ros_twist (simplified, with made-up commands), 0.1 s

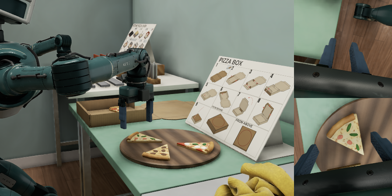R 429 -313 880, 0 1 -100, 94 35 0, 102. L 296 257 906, 0 -17 -98, -100 -1 0, 28. Base. Camera 57 -1303 1198, 37 90 -22, 92 -38 0

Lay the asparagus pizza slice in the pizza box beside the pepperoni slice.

right_twist: {linear: {x: 0.000, y: 0.000, z: 0.000}, angular: {x: 0.00, y: 0.00, z: 0.00}}
right_gripper: {position: 0.102}
left_twist: {linear: {x: 0.000, y: 0.000, z: 0.000}, angular: {x: 0.00, y: 0.00, z: 0.00}}
left_gripper: {position: 0.028}
cmd_vel: {linear: {x: 0.000, y: 0.000}, angular: {z: 0.00}}
